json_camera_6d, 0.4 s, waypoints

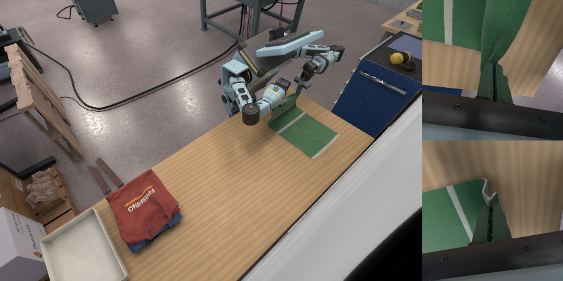R 422 -220 1457, -3 54 84, -63 -66 40, 4. L 630 -356 1554, -4 53 84, -64 -66 39, 2. Base. Camera 1207, -3 -60 -80
{"right": {"position": [0.422, -0.220, 1.457], "rotation": [-0.773, 0.519, -0.364, -0.634, -0.663, 0.399], "gripper": 0.004}, "left": {"position": [0.630, -0.356, 1.554], "rotation": [-0.769, 0.525, -0.365, -0.638, -0.662, 0.393], "gripper": 0.002}, "base": [0.000, 0.000, 0.000]}

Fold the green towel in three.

{"right": {"position": [0.418, -0.224, 1.459], "rotation": [-0.773, 0.519, -0.365, -0.634, -0.659, 0.405], "gripper": 0.003}, "left": {"position": [0.626, -0.361, 1.555], "rotation": [-0.769, 0.525, -0.364, -0.638, -0.658, 0.399], "gripper": 0.000}, "base": [-0.003, 0.000, 0.000]}
